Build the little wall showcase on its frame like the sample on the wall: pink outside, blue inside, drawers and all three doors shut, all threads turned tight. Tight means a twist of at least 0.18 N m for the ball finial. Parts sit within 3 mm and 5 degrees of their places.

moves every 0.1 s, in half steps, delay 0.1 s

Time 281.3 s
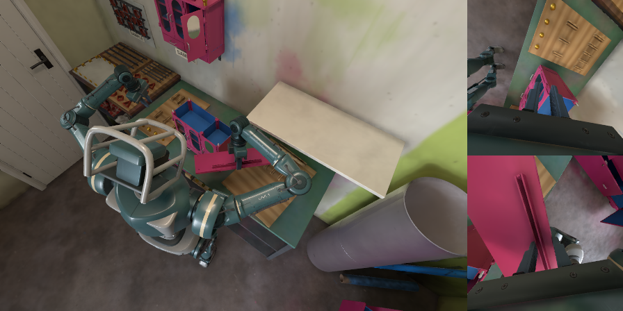C560 R508714364499596471514472405031e558672326 L395715454518597516541478589020e330692405

R454456521499522503500
R450458529500522500500e470462535
R448462536497524499500e464462542
R449470543497524497500e460466549
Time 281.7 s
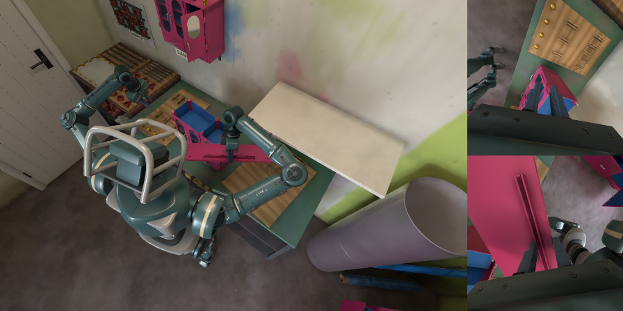C560 R497705369494595470497470405031e551665334 L395715454518597516541478589020e330692405

R450476549497524497500e457472550
R449480553498522496500e453476552
R448484556498522496500e452480550
R451488557501520497500e451482548
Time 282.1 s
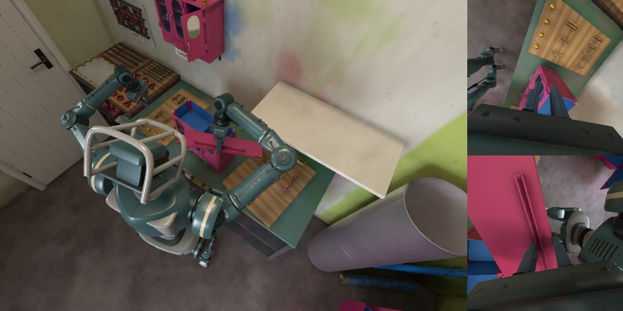C560 R488700378491594468482467408031e544661343 L395715454518597516541478589020e330692405

R452490559501520497500e451486546
R453494561501520497500e450490544
R453496561503518497500e448492541
R455498562504518498500e447494539
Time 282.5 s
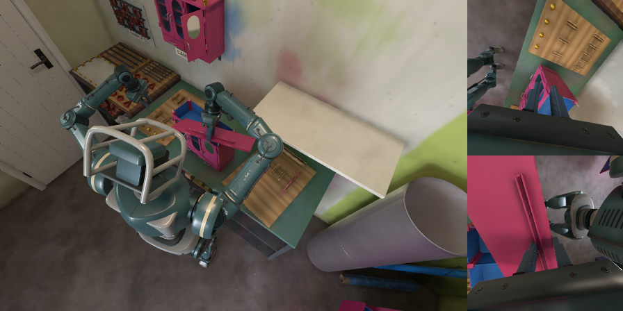C560 R476699393488594469465466413031e530657356 L395715454518597516541478589020e330692405

R455500562504518498500e447498537
R456502564505518498500e444500536
R456502564505516498500e441502535
R455500562505516498500e439504534
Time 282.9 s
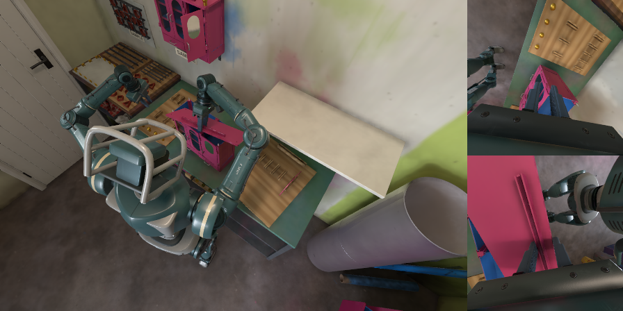C560 R468699405485595472454468417031e521657362 L395715454518597516541478589020e330692405

R455502562505518498500e438514537
R456502564505518498500e435520536
R459506565504516498500e427520533
R467512563505514498500e427520528
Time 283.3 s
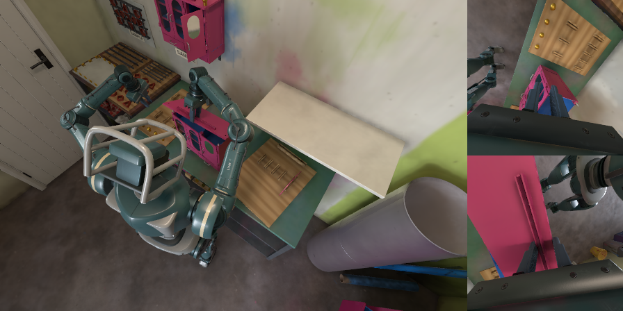C560 R457700420483596477442471423031e503662372 L395714454518597516541478589020e330692405

R478522558505512498500e436526524
R498530545505508498500e461524520
R512538532505504496500e485520511
R514536516507502492500e508508503
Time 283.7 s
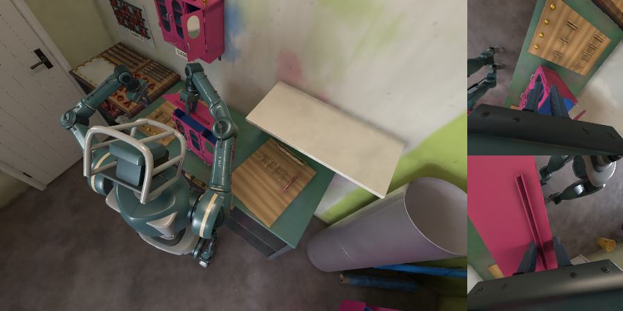C560 R453705431483596480437474427031e495666375 L395715454518597516541478589020e330692405

R506532504513500490500e521492497
R498528495518500486500
R494526492519500485500
R494526492519500485500
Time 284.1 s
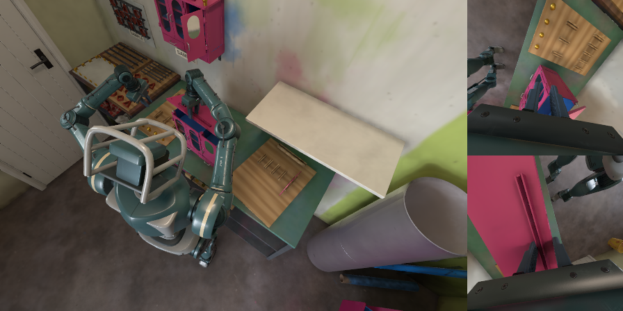C560 R455713433489599488435484426031e498666375 L395715454518597516541478589020e330692405

R495526494518500486500
R495526494515500484500
R496522495516500486500
R498520495514498487500
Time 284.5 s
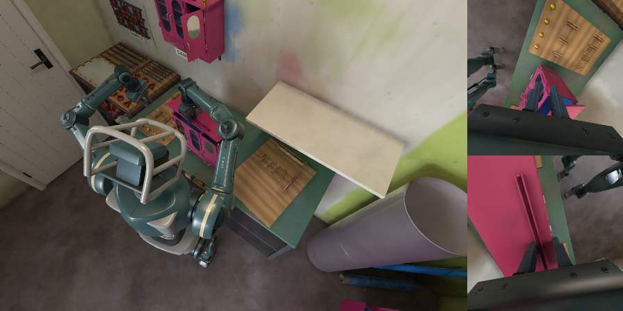C560 R453719431500600500434500425031e501663373 L395715454518597516541478589020e330692405

R500518496512498488500
R498518496513500490500
R497516499513500490500e489484494
R499514498513500490500
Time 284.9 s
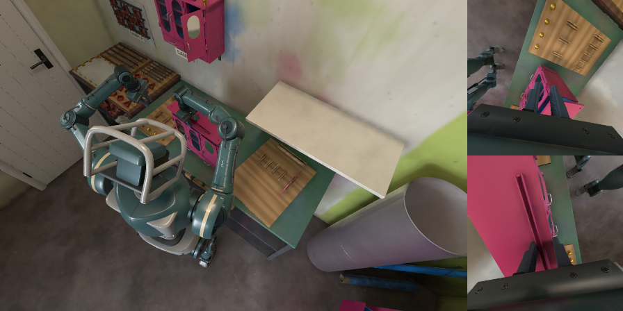C560 R453725430508599511435514426031e500660372 L395715454518597516541478589020e330692405

R499512498511500491500
R499508498507500492500
R499506498506500493500
hold
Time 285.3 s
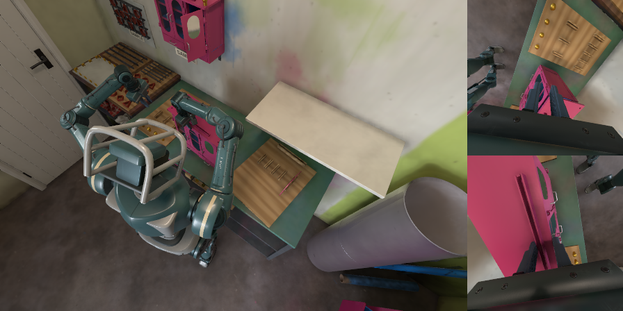C560 R453727430513598516435521427031e499659371 L395715454518597516541478589020e330692405

R500498500
hold
hold
R500496500503500497500
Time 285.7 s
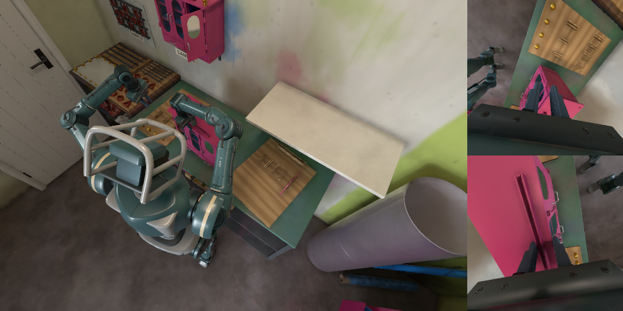C560 R453728430515597517436523427031e499659371 L395715454518597516541478589020e330692405

hold
hold
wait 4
R502496499
R502496499503500501500
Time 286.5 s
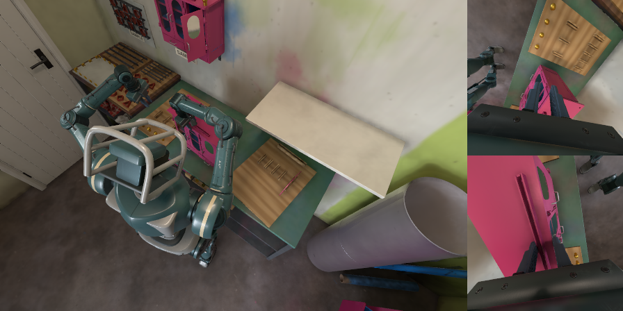C560 R453728430516597518436523427031e498659371 L395715454518597516541478589020e330692405

hold
R501498502
R500500500
R500504500
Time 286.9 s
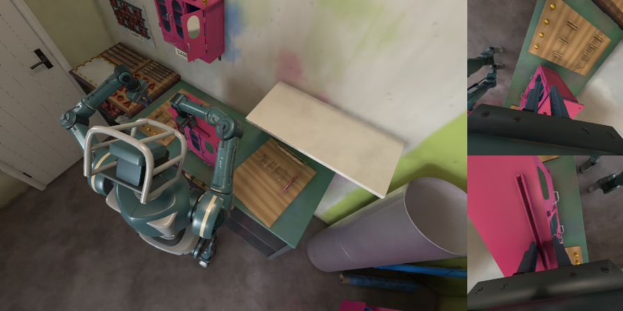C560 R453728430514597518436523427031e499659371 L395715454518597516541478589020e330692405

R500504500
R500506500
R500506500
R500508500
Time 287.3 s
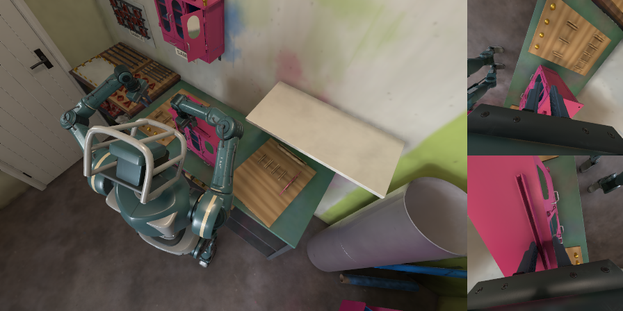C560 R453730430514597518436523427031e499660371 L395715454518597516541478589020e330692405

R502508499
R502510499
R500508500
R499506498
